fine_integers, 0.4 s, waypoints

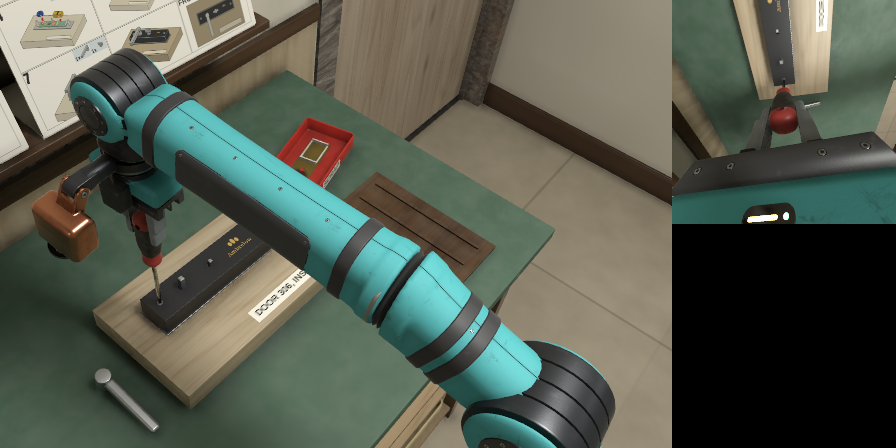R 814 118 262, 0 0 -100, -99 -16 0, 31. Base. Camera 250 427 992, 41 -52 -75, -72 -69 8
81425,11839,26180,-23951,20309,-47,3120,0,0,0

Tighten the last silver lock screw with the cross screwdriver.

81438,11788,25841,-10809,29468,16,2160,4,-4,0
